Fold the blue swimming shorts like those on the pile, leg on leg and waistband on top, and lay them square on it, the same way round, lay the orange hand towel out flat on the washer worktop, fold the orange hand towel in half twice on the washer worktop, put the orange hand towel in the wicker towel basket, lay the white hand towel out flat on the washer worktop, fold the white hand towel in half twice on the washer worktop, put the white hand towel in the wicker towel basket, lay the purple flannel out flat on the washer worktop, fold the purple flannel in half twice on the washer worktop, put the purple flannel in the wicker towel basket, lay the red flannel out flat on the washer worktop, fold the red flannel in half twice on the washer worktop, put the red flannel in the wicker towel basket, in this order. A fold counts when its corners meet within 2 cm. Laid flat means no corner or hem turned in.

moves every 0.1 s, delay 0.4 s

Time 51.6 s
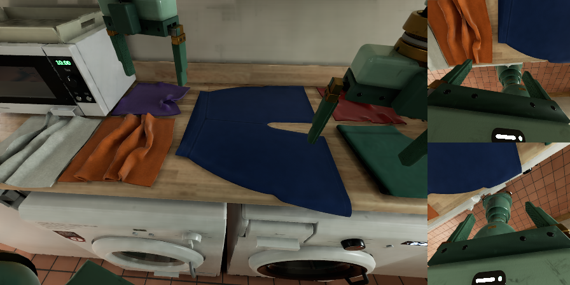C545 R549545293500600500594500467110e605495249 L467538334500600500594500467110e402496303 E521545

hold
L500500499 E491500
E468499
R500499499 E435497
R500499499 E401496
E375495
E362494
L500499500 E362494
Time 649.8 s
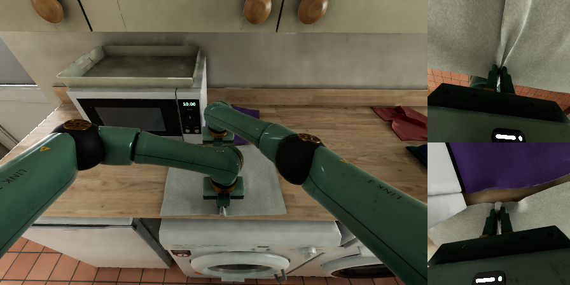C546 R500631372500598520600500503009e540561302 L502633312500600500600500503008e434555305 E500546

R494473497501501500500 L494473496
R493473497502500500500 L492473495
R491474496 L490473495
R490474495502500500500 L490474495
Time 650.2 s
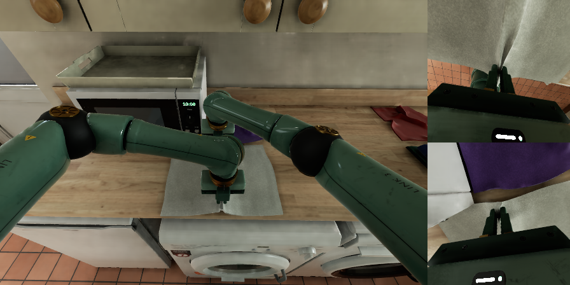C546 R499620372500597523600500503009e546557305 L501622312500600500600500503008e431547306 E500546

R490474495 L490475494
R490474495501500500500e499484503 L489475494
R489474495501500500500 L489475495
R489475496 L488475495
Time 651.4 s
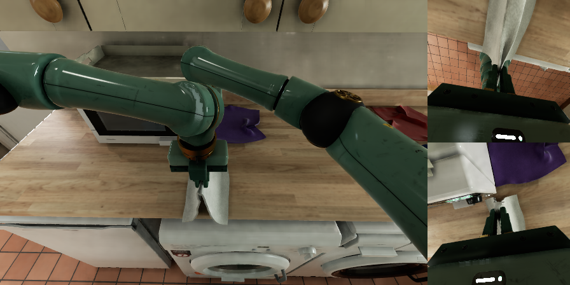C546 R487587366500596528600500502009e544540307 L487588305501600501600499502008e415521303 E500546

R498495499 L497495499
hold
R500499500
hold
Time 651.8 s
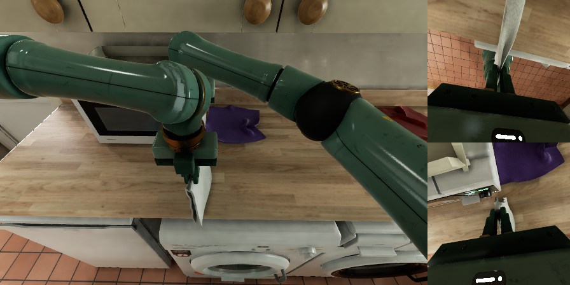C546 R483582364500596529600500501009e541538307 L483583304500600500600500501008e411518301 E500546

hold
hold
hold
hold
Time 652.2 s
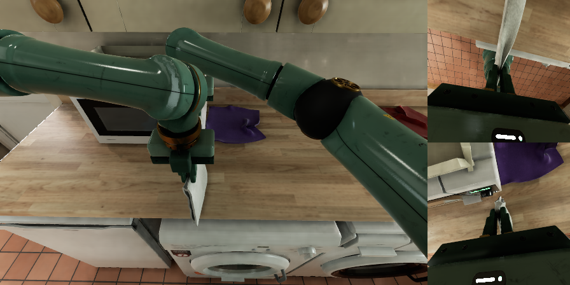C546 R482581364500596529600500501009e540537307 L482583304500600500600500501008e411518301 E500546

hold
hold
hold
hold
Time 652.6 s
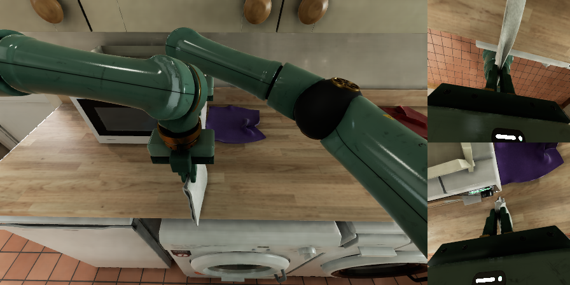C546 R482581364500596529600500501009e540537307 L482583304500600500600500501008e411518301 E500546

hold
hold
hold
hold
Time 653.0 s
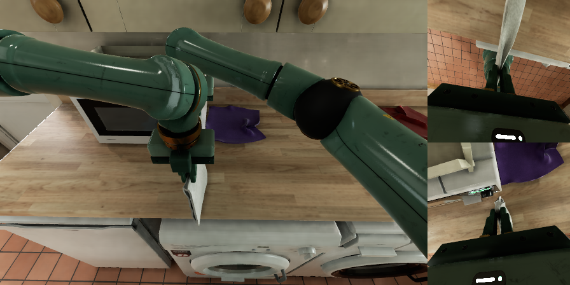C546 R482581364500596529600500501009e540537307 L482583304500600500600500501008e411518301 E500546

hold
hold
hold
hold
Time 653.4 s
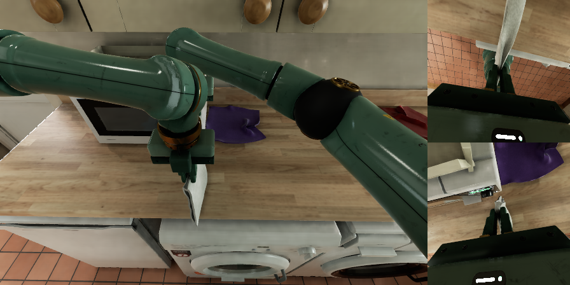C546 R482581364500596529600500501009e540537307 L482583304500600500600500501008e411518301 E500546

hold
hold
hold
hold
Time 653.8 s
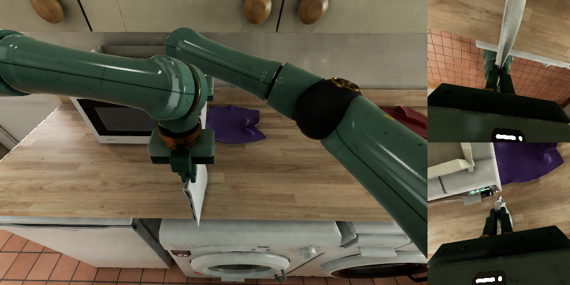C546 R482581364500596529600500501009e540537307 L482583304500600500600500501008e411518301 E500546

hold
hold
R505503499 L505502498
R511506499 L511505498
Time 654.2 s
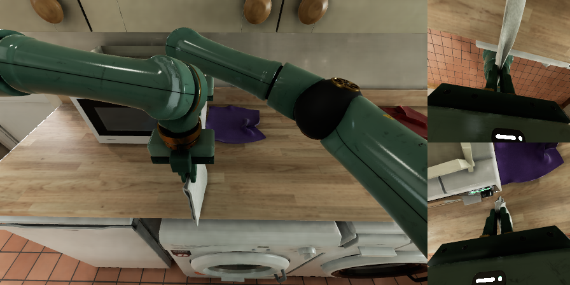C546 R482581364500596529600500501009e540537307 L482583304500600500600500501008e411518301 E500546

R517509499 L517508498
R520511499 L520509498
R520513499 L521510498e519511508
R520513499499500500500 L520511498e520511506
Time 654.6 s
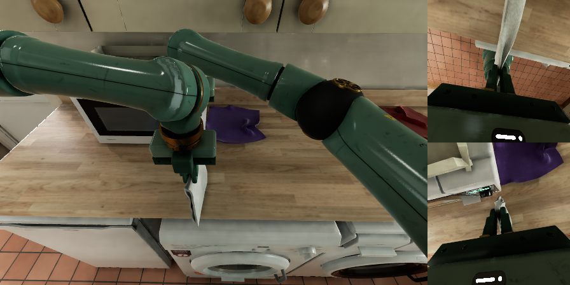C546 R484582364500596530600500501009e542538307 L484583304500600500600500501008e412518301 E500546

R521512499 L520512498e521509505
R522512499499500500500 L521512498e520511505
R521513499499500500500 L521513498e521510504
R520515500498500500500 L520515499e521510503
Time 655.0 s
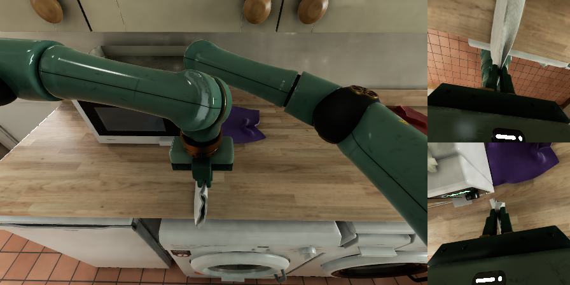C546 R492587364500596529600500501009e552542308 L493588303499600500600501501008e422522304 E500546

R519512501 L520513500e520509502
R519515499499500500500 L519515497e520512502
R519515499 L519515497e517515502
R519515500499501500500 L519515499e517514501
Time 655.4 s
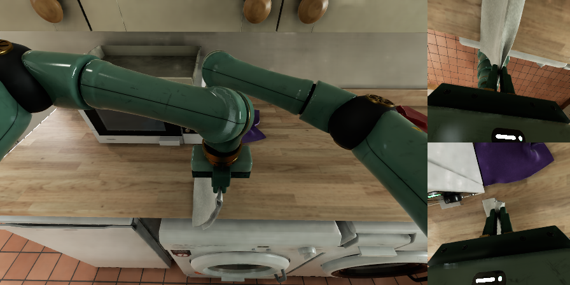C546 R501593364500596527600500501009e560546308 L502594303499600500600501501008e431526306 E500546

R518515500 L518516499
R518516499499500500500 L518516498
R518516499 L518517498
R517516499499500500500 L518517499
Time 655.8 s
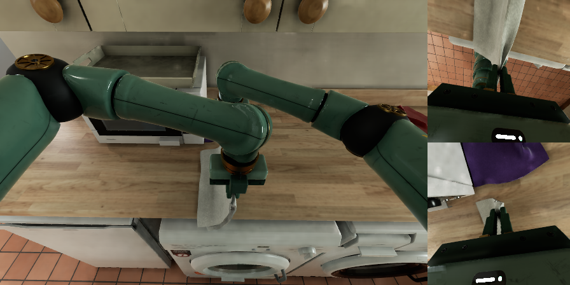C546 R509599364500597526600500501009e567549307 L510600303500600500600500501008e439531307 E500546

R517516500 L517517499
R517517500499500500500 L516517499
R516517499499500500500 L516517499
R516518499499500500500 L517517498
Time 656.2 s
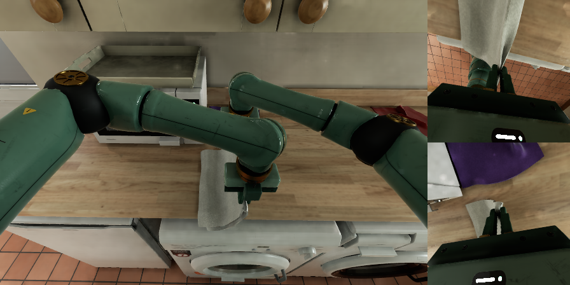C546 R517607363500597524600500501009e573554305 L517608303499600500600501501008e447537306 E500546

R516518500499500500500 L517518498
R516518500499500500500 L516519499
R516517500499500500500 L515518499
R515518499499500500500 L515518499
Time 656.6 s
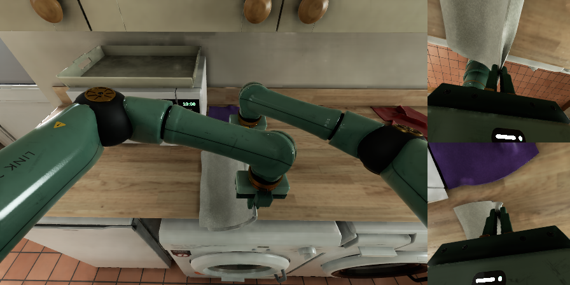C546 R524614363500597522600500501009e577558303 L525615303499600500600501501008e455542305 E500546

R516517499 L516518498
R516516500499500500500 L517517499500500499500
R515514500 L515515499
R513512500 L513512499
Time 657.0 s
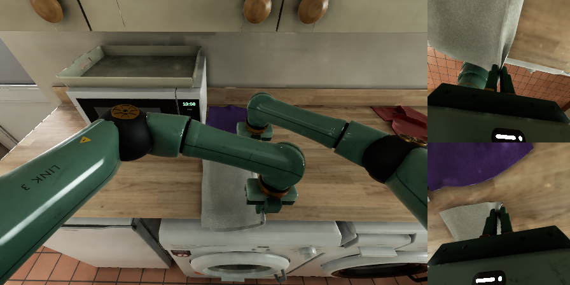C546 R531622363500598520600500501009e581562301 L531623303499600500600501501008e462548302 E500546

R510509499 L510508499
R507505499 L507506499
R503502500 L504503499
R501501500
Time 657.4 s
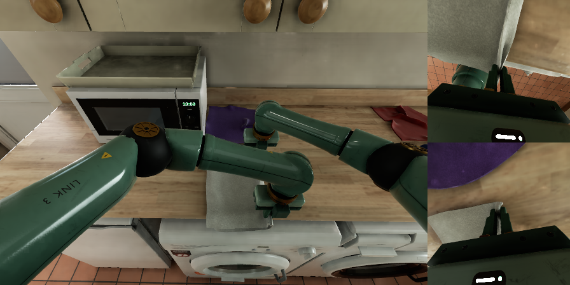C546 R537629364500598519600500501009e583564299 L538630303500600500600500501008e469554298 E500546

hold
hold
B500497500
L500500499 B500489500
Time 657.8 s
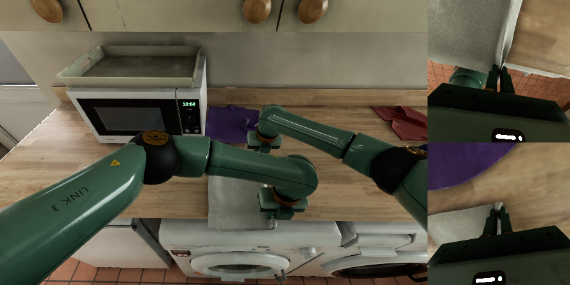C546 R539630364500598519600500501009e584565298 L540631303500600500600500501008e471555297 E500546

B500479500
B500469499
B500461499
B499456499
B499455499
